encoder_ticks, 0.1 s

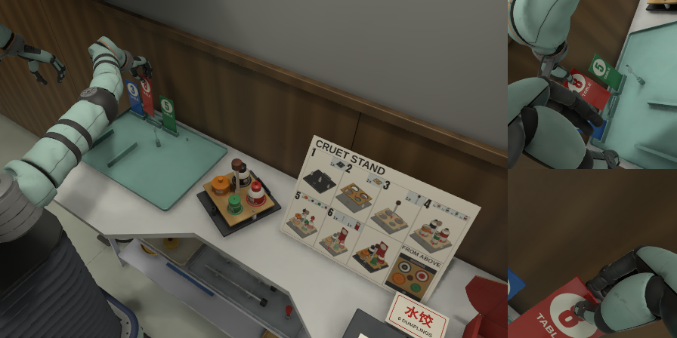R joints 101 11 -84 42 79 -70 84, 682 63 998, 13 -1 -99, 99 -1 13, 0, tips 15 38 103, 18 48 106, 5 47 105. L joints 77 80 -48 127 108 -80 57, 443 174 1091, 0 0 -100, -82 58 0, 27, tips 13 -20 104, 18 -59 105, 3 -60 105. Torso joints 248. Base. Camera -38 -855 1765, 56 37 -74, 55 -83 0
3200,2168,1096,2531,2949,1247,3008,0,15,38,103,18,48,106,5,47,105,2924,2955,1502,3493,3274,1136,2698,27,13,-20,104,18,-59,105,3,-60,105,248,0,0,2048

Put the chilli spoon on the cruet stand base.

3220,2274,1113,2703,2964,1192,3058,0,15,53,95,17,40,102,4,40,101,2927,2949,1499,3491,3271,1133,2703,26,13,-21,104,18,-58,105,3,-59,105,248,0,0,2048
